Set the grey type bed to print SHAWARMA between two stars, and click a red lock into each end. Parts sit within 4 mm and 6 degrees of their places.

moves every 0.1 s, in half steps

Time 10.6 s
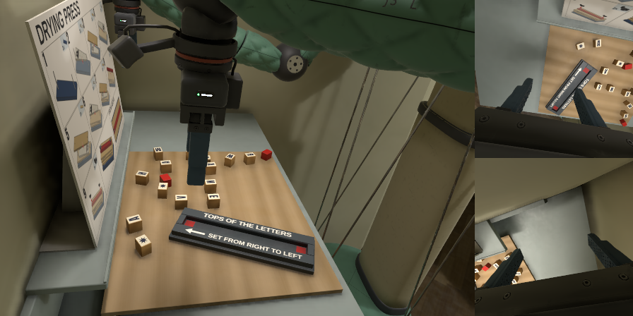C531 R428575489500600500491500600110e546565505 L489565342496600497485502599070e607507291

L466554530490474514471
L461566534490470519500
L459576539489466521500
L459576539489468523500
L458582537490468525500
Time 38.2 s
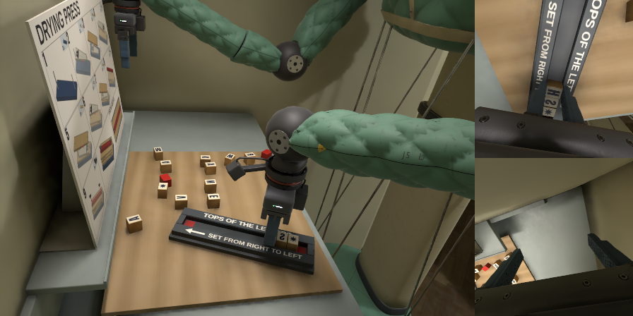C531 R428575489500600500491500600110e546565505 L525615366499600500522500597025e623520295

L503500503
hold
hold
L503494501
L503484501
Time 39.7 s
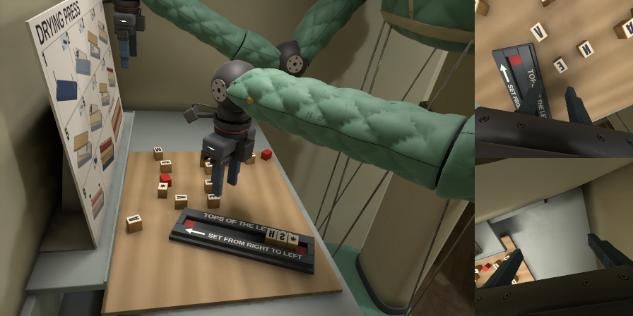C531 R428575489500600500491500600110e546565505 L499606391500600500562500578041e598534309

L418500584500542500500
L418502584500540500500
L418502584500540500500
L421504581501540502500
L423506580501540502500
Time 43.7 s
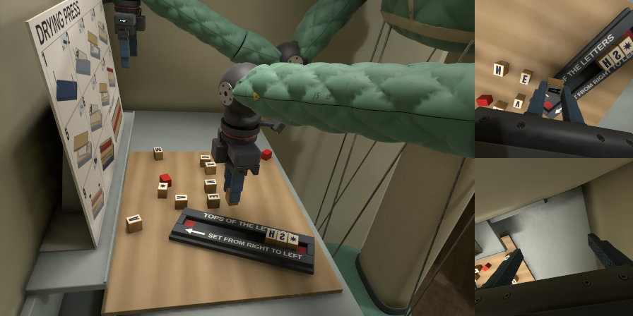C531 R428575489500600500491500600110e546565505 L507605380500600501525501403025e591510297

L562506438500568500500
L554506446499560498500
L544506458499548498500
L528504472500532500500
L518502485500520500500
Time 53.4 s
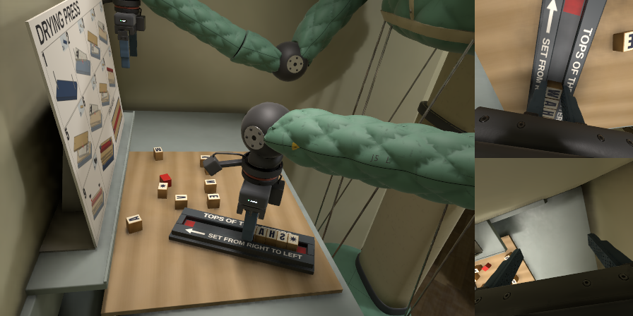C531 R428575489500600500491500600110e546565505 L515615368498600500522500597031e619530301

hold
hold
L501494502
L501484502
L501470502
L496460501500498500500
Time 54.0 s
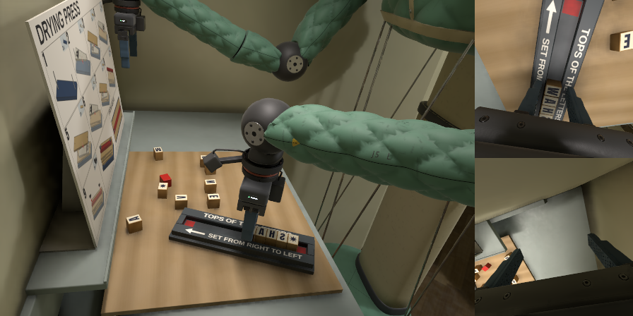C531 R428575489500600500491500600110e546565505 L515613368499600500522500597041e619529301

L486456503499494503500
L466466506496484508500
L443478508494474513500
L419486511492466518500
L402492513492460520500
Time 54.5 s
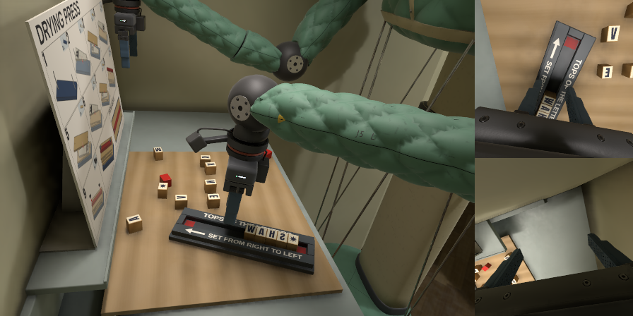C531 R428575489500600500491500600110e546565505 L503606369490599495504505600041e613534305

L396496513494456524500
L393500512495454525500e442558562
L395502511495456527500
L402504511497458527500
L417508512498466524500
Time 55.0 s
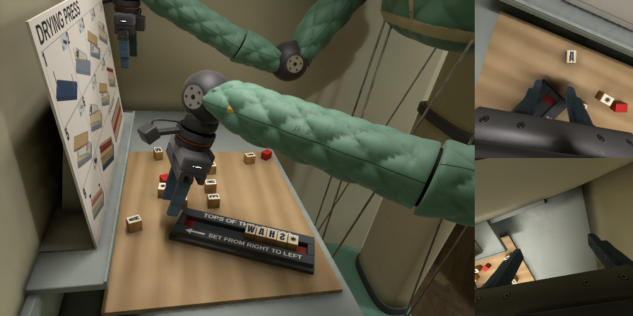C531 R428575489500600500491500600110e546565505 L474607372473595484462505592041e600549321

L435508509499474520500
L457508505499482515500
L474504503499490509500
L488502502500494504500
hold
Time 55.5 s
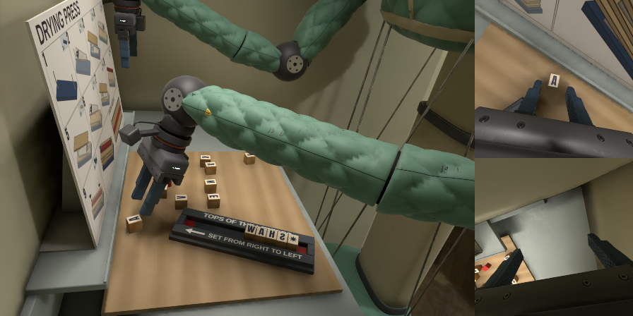C531 R428575489500600500491500600110e546565505 L462609373466591479448500585041e595555329

L503498503
hold
hold
hold
L498510501
L495524498
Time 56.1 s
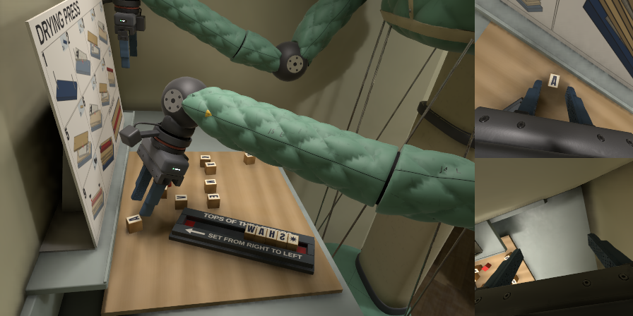C531 R428575489500600500491500600110e546565505 L462610373465591479448500585041e595555329

L495532498
L495528498
L497522497
L499512498500500500460e487500505
hold
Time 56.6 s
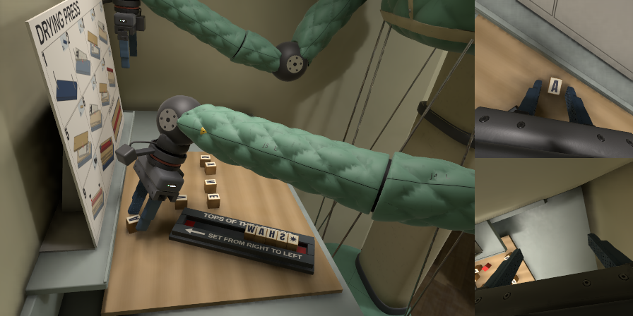C531 R428575489500600500491500600110e546565505 L461618372466591479448500585041e595557331

hold
hold
hold
hold
L501494502
L501482502
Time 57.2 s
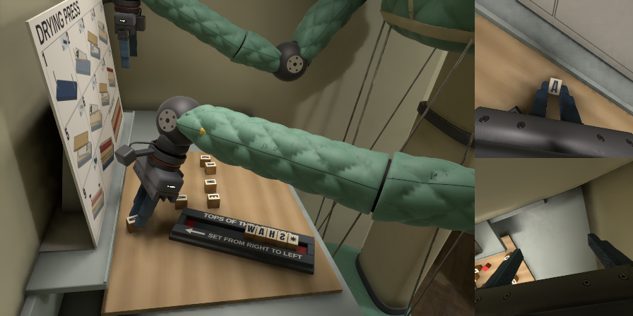C531 R428575489500600500491500600110e546565505 L461618372466592479448500585019e594556331

L503468503
L507454506500502500500
L510448515500506500500
L523458532500514500500
L535476549500522500500
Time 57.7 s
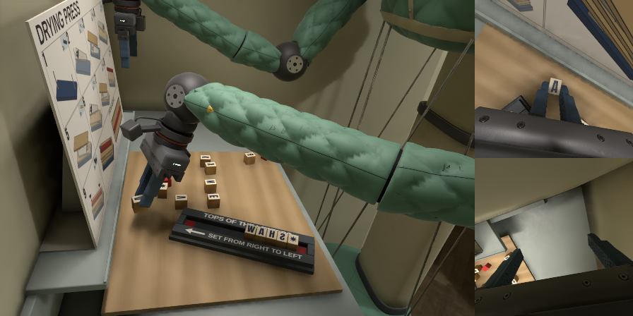C531 R428575489500600500491500600110e546565505 L464607377464592482454500589019e595554328

L548494565499530498500
L555502578501536497500
L556506582502538499500e512496491
L555510580501538502500
L548512567501532502500
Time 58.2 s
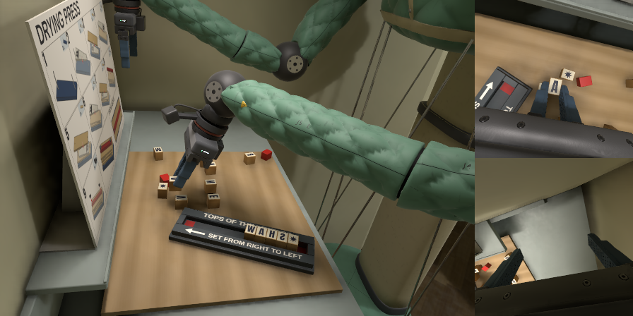C531 R428575489500600500491500600110e546565505 L478609397460592494486500599019e601553325

L539512554500524500500
L527506537500516500500
L517508523500512500500
L509518512
L504526505
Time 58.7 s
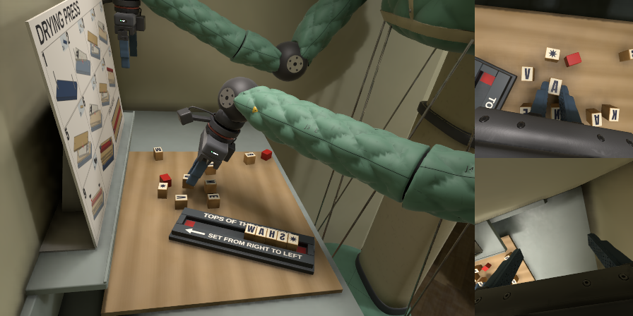C531 R428575489500600500491500600110e546565505 L483614404460592499498500600019e603554325

L503524501
L501518502
L501508502
L503502501499500503522
L503500501
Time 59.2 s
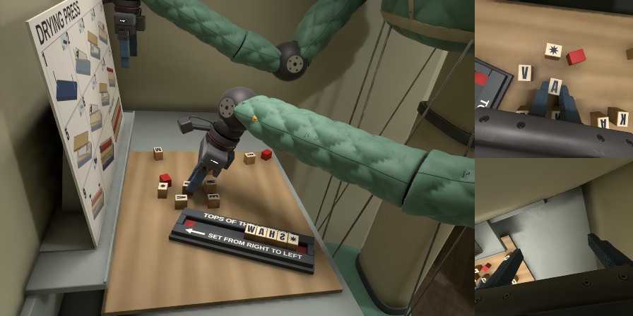C531 R428575489500600500491500600110e546565505 L483618404459591499498500600027e604556326

L501498502500500500500
L501496502
hold
L503488501
L503476501
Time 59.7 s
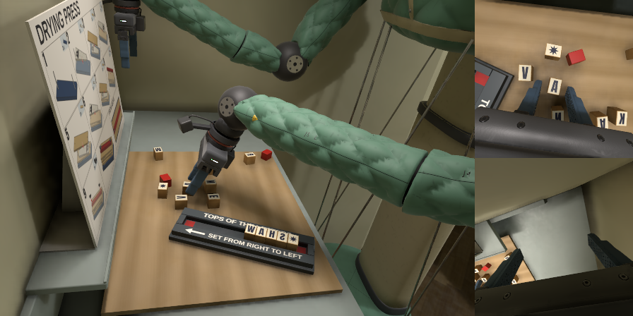C531 R428575489500600500491500600110e546565505 L483617404459591499498500600041e604555326

L501466502502496499500
L501464502503490497500
L501474502511476494500
L501486504515462490500e490520525
L501494502520446484500e489532540
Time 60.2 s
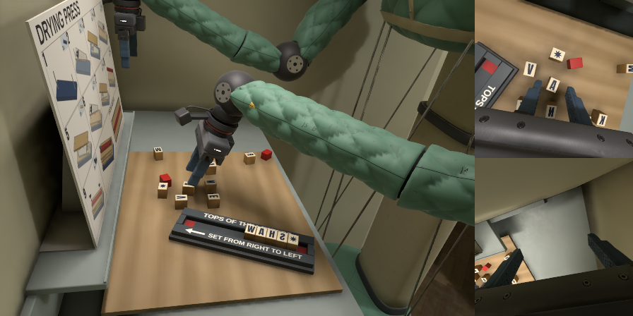C531 R428575489500600500491500600110e546565505 L483611404465594499475492596041e604557328

L501496502523434481500
L503496501521428482500
L503496501519426482500
L500496500516426481500e485540568
L500496500514426480500
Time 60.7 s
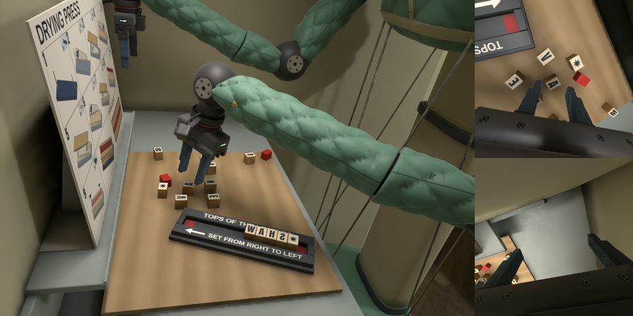C531 R428575489500600500491500600110e546565505 L483610403481598500423485562041e603568343

L501496502510428481500
L503496501506430481500
L501494502503440484500
L501496502501452487500
L501496502501468491500e481510529
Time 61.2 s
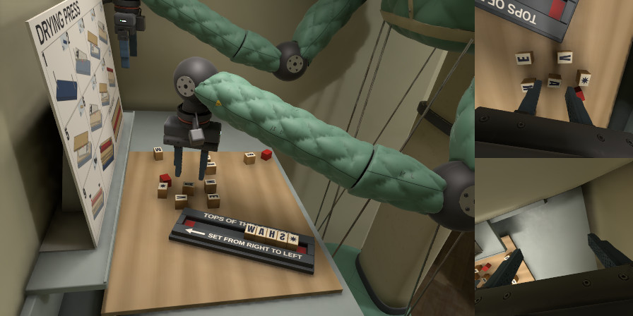C531 R428575489500600500491500600110e546565504 L483610403499600500400499504041e601577360

L501496502499480496500
hold
L503498501500498500500
hold
hold
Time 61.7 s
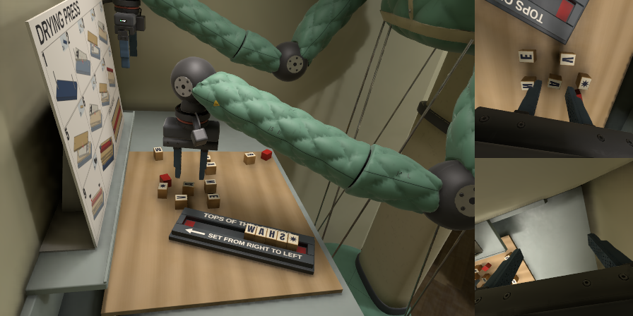C531 R428575489500600500491500600110e546565504 L483610403500600500400500497041e600578362

L501510502
L501524502
L501528504500502500500
L501526502
L503520501
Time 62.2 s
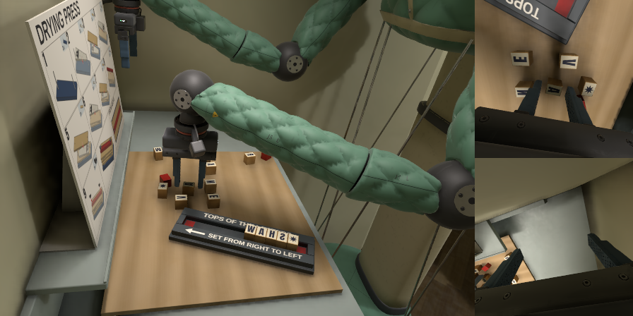C531 R428575489500600500491500600110e546565504 L482616403500600500400500498041e601578363

L503512503498500501460
L503506503
L503500501500500500500
hold
hold
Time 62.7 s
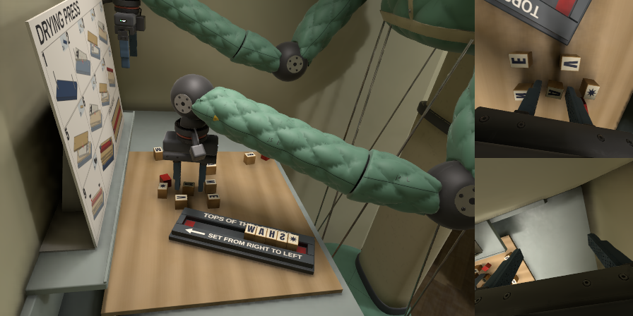C531 R428575489500600500491500600110e546565504 L482619403500600500400500498041e602578363

hold
hold
hold
L501494502
L501482502
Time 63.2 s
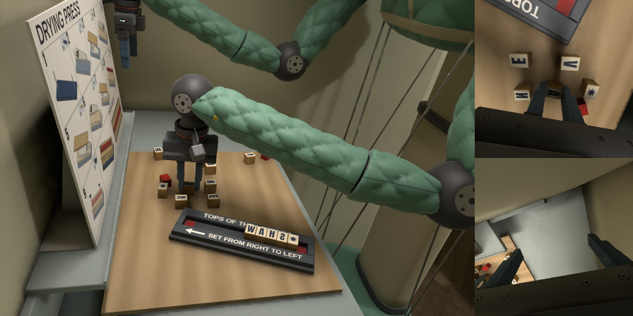C531 R428575489500600500491500600110e546565504 L482618403500600500400500498025e602578363

L503466501
L504448500500504500500
L507438495500512500500
L513450484500526500500e485478461
L523464475500540500500e495470440
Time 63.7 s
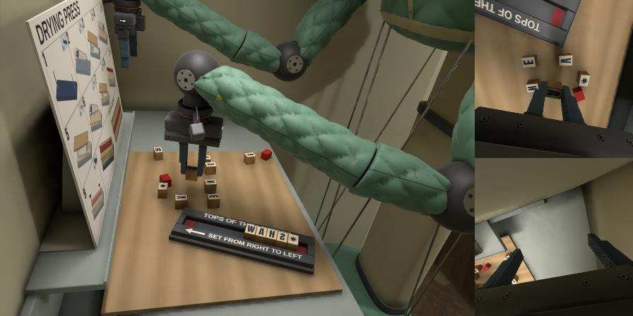C531 R428575489500600500491500600110e546565504 L484606401500600500401500512025e600576358

L532478465500554500500e505462428
L538486458500568500500e512454417
L538492454500572500500e515448413
L539496456500572500500
L539496456500572500500
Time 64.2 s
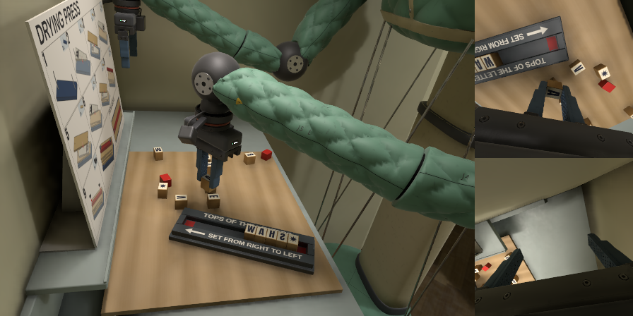C531 R428575489500600500491500600110e546565505 L494604389499600500428500570025e606563335

L539498456499572498500
L539500456499574498500
L538502454502574499500
L539506456502570499500
L537506456500568500500
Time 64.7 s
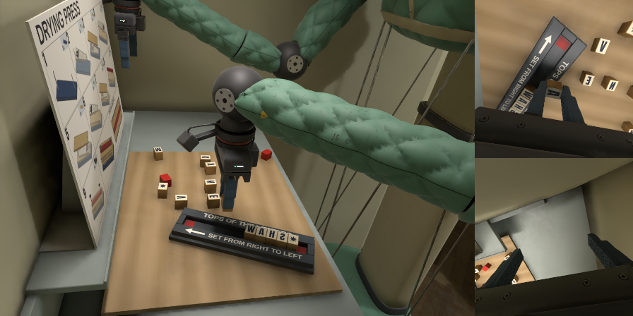C531 R428575489500600500491500600110e546565505 L504605376500600500488500599025e613546315

L534506464500560500500
L526506471500548500500
L519506482500532500500
L511502489500518500500
L506500498500508500500
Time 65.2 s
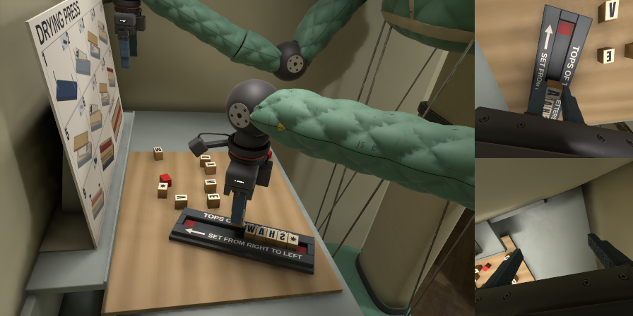C531 R428575489500600500491500600110e546565505 L509607370500600501521499598025e617536306

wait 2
L503496501
L503498501
L503508501
L503518501499502503500
L503522501
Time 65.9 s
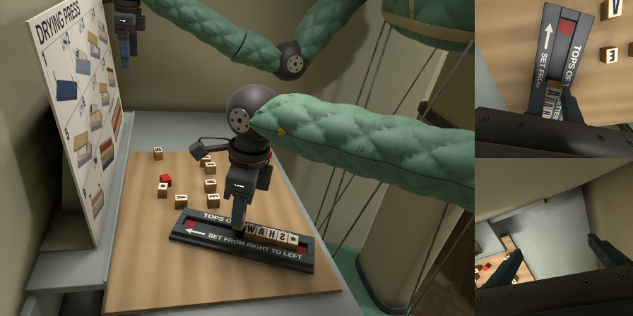C531 R428575489500600500491500600110e546565505 L509610369499600500522500598025e618537306

L503522501
L504518500
L507514502
L507510502
L505504502500498500516
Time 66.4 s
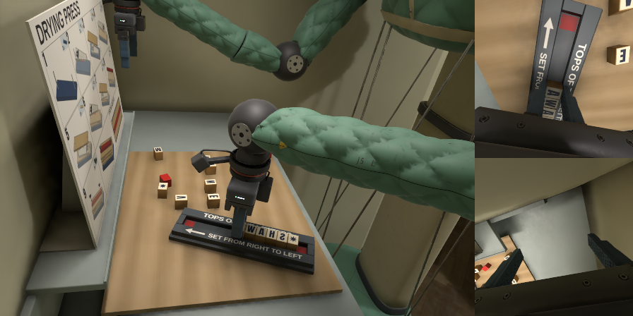C531 R428575489500600500491500600110e546565505 L510615369499600500522500597025e619538307

L503500503
hold
L503498501
L503494501
L503484501
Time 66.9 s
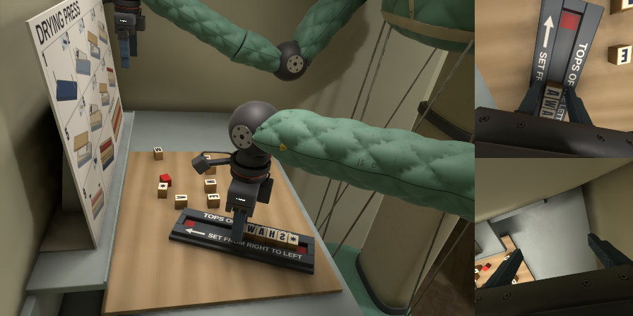C531 R428575489500600500491500600110e546565505 L510616369499600500522500598041e619538307

L501472502500502500500
L503462507
L504460518500506500500
L506468538500514500500
L508478561500520500500
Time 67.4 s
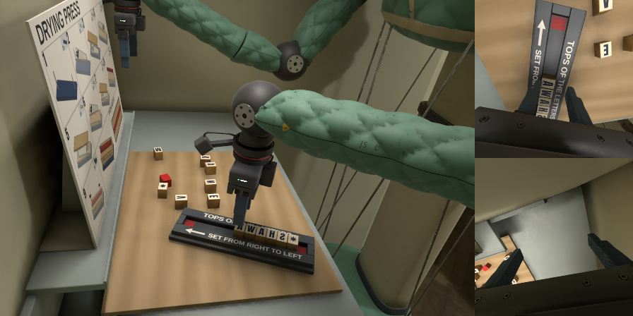C531 R428575489500600500491500600110e546565505 L511608372499600500525500597041e618537306

L510486584500528500500
L512492600500534500500
L512494607498538501500
L514494608498538501500
L514496608499538498500
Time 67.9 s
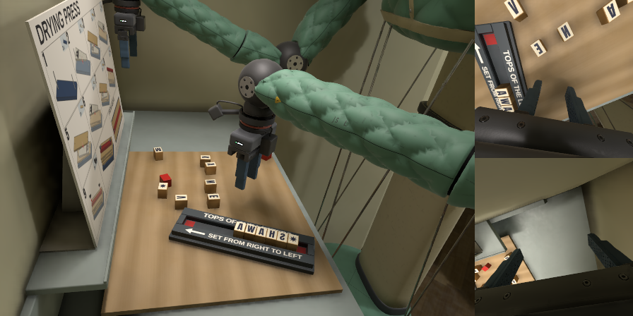C531 R428575489500600500491500600110e546565505 L514606399499600500556501583041e608545315

L514500608501538497500
L513504608500538500500
L514506608500538500500
L513506604500536500500
L511506598500534500500
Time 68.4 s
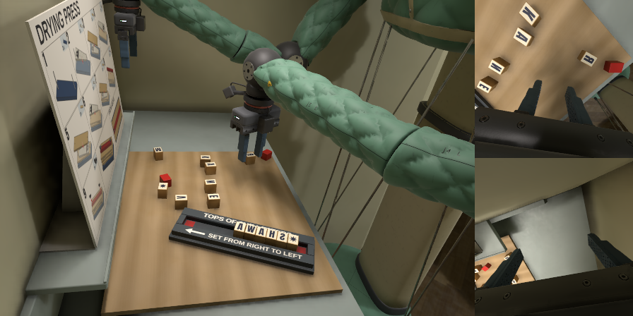C531 R428575489500600500491500600110e546565505 L517607427500600500581500558041e595555329

L512508589500530500500
L511506569500524500500
L509506548500516500500
L504504528500510500500
hold
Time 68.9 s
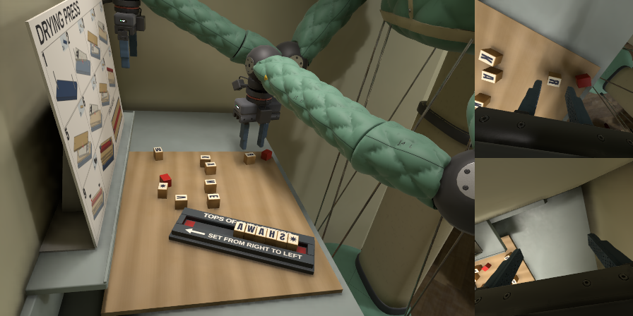C531 R428575489500600500491500600110e546565504 L519610444500600500591500541041e588560339

hold
L503498501
hold
hold
hold
L503512501
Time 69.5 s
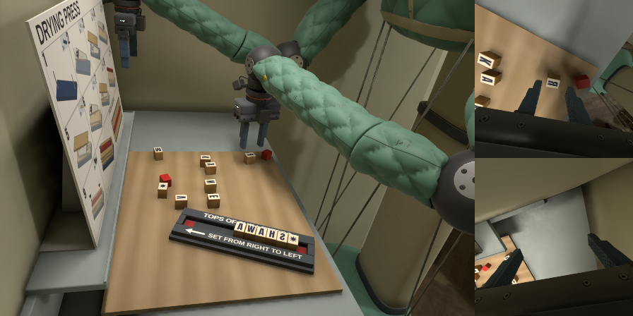C531 R428575489500600500491500600110e546565505 L519610445500600500592500540041e588561340

L503526501
L503530501
L501528502
L501522502
L501512504
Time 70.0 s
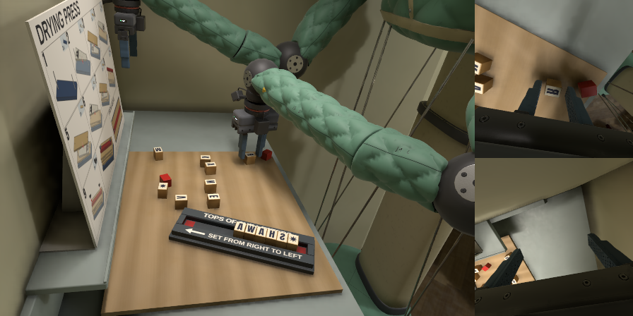C531 R428575489500600500491500600110e546565504 L519618444500600500591500540041e589562340

hold
hold
L503498501500500500460
hold
hold
hold
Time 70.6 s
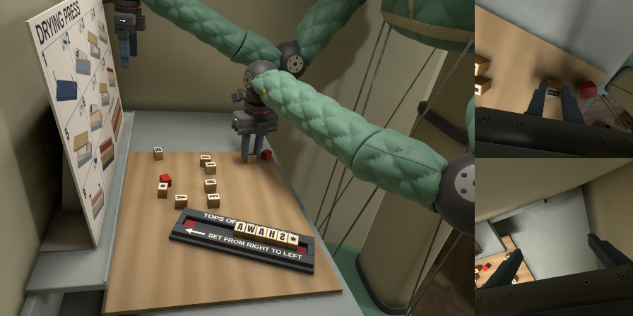C531 R428575489500600500491500600110e546565504 L519618445500600500592500540025e590562341

L501494502
L501482502
L501468502
L500450496500498500500
L499440485500494500500
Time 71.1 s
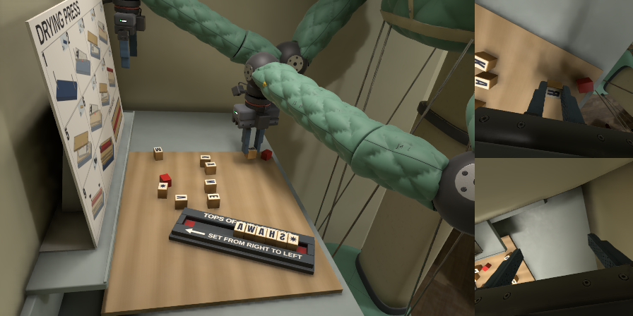C531 R428575489500600500491500600110e546565504 L518612444500600500591500541025e588561339

L496450465500486500500
L490464444500478500500
L486478422500472500500
L485488407500466500500
L483494397500462500500
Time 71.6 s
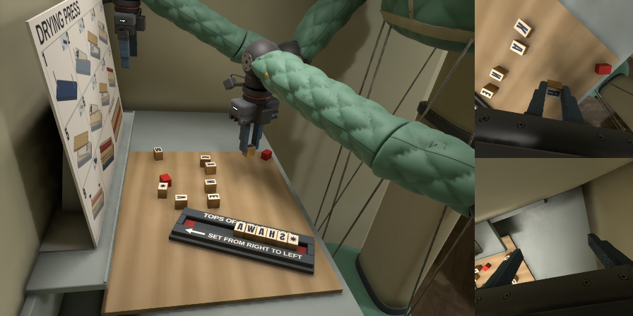C531 R428575489500600500491500600110e546565504 L515604427500600501580500560025e595555329

L481496398498462501500
L481498398498462501500
L482498400498464501500
L481502396500462500500
L482504400500462500500
